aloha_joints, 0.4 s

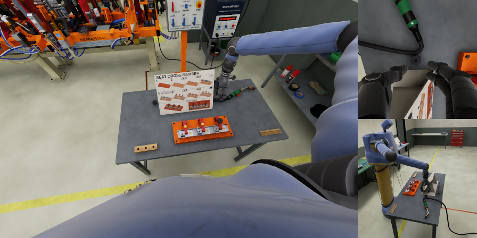R joints 92 49 -118 93 -64 1 -43, 772 -412 101, -1 1 -100, -100 7 1, 46, tips 0 -35 177, 15 34 178, -15 33 178. Torso joints 866. Base. Head -8 58. Camera 126 -18 847, 52 -7 -85, -14 -99 0
[1.613, 0.863, -2.056, 1.614, -1.116, 0.012, -0.753, 0.30, 0.000, -0.035, 0.177, 0.015, 0.034, 0.178, -0.015, 0.033, 0.178, 0.866, 0.000, 0.000, 0.000, -0.139, 1.013]

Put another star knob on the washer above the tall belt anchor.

[1.591, 0.837, -2.097, 1.573, -1.053, 0.011, -0.833, 0.30, 0.000, -0.035, 0.176, 0.015, 0.034, 0.178, -0.015, 0.033, 0.178, 0.863, 0.000, 0.000, 0.000, -0.138, 1.013]
